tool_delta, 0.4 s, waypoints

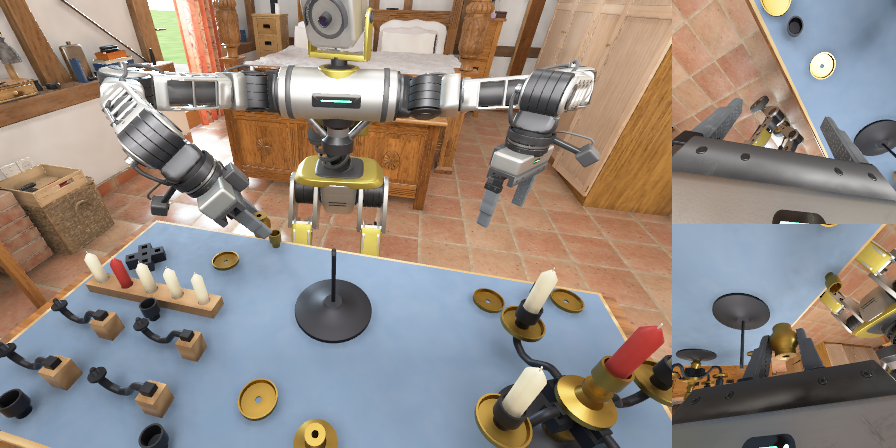R -129 325 446, 52 82 24, -40 -1 91, 35. L 321 322 500, 0 100 0, -81 0 -59, 110. Base. Camera 488, 1 59 81, 100 -1 0

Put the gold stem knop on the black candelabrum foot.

R417402509512500517490 L500500500 B500500500
